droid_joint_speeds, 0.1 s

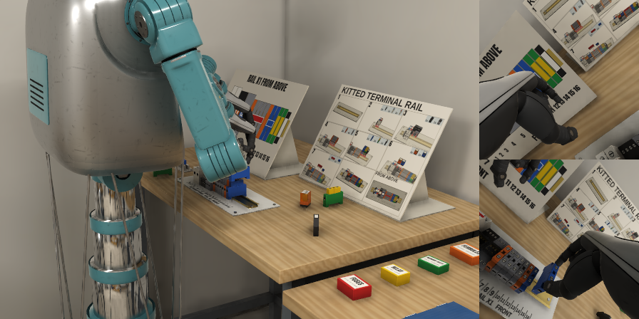R joints 18 18 -62 125 -12 -99 61, 327 -45 933, 0 0 -100, 100 0 0, 19, tips 15 23 124, 16 70 125, 6 45 63. L joints 28 32 -50 119 10 -86 55, 427 139 946, 0 0 -100, -100 0 0, 35, tips 15 -12 124, 15 -81 125, 6 -44 74. Torso joints 418. Base. Camera -498 -1468 1402, 48 83 -27, 87 -50 0

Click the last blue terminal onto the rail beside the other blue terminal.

[-0.15, 0.10, -0.03, -0.16, -0.10, 0.38, 0.14, 0.95, 0.000, 0.000, 0.000, 0.000, 0.000, 0.000, 0.000, 0.000, 0.000, 0.00, 0.00, 0.00, 0.00, 0.00, -0.01, 0.00, 0.63, 0.000, 0.000, 0.000, 0.000, 0.000, 0.000, 0.000, 0.000, 0.000, 0.000, 0.000, 0.000, 0.00]
